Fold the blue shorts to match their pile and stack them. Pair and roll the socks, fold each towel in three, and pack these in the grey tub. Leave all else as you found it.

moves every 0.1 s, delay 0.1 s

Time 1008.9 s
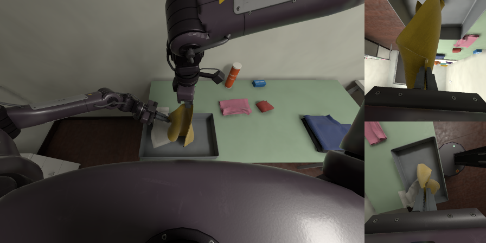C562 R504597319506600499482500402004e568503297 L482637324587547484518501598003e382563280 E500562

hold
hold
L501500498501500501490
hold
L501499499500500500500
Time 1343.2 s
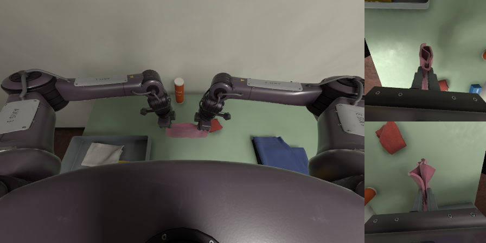C562 R521647319488599501493500400007e597561298 L482647322512599499506500600010e405560303 E500562

L500498499
hold
hold
hold
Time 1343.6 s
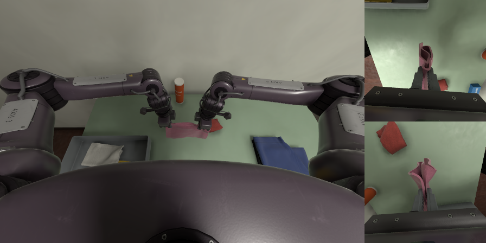C562 R521647319488599500493500400007e597560298 L482647322512599499506500600010e406560303 E500562

R500499498
L499499498
R500499498 L499499497
R500499498
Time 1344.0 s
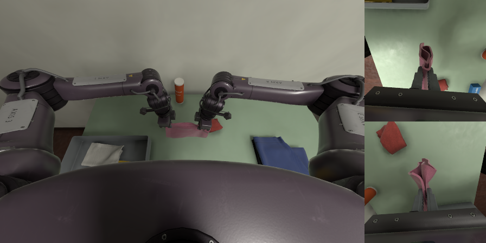C562 R521647319488599501493500400007e597560298 L482646321512599499506500600010e405560303 E500562

hold
hold
hold
hold
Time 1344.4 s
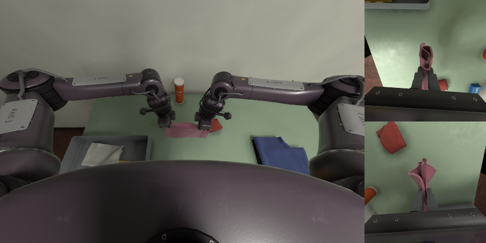C562 R521647319488599501493500400007e597560298 L482646321512599499506500600010e405560302 E500562

hold
hold
hold
L500499499
